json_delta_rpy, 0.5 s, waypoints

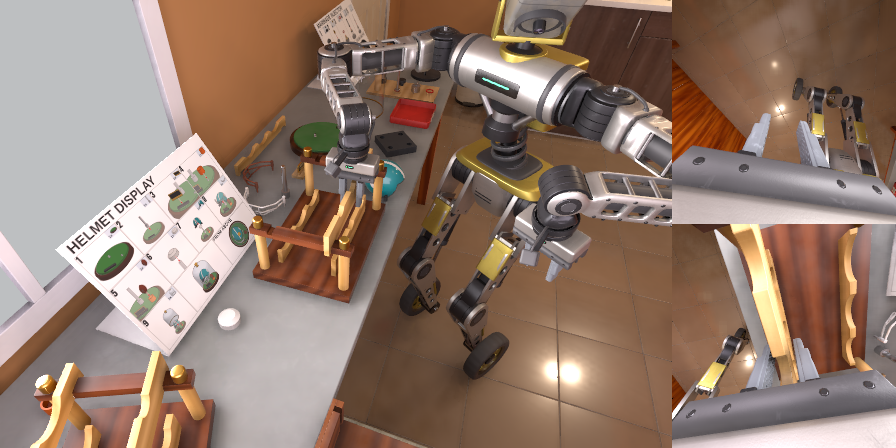R 464 -72 161, 1 1 -100, 59 -81 0, 27. L 325 331 199, -25 1 -97, -2 -100 0, 38. Base. Camera 944 535 785, -43 -60 -67, -81 58 0

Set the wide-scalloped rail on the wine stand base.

{"right": {"position": {"x": -0.4, "y": -8.0, "z": 45.4}, "grip": 0.27}, "base": {"forward": 0.0, "left": -0.1, "turn_left": 0.0}}
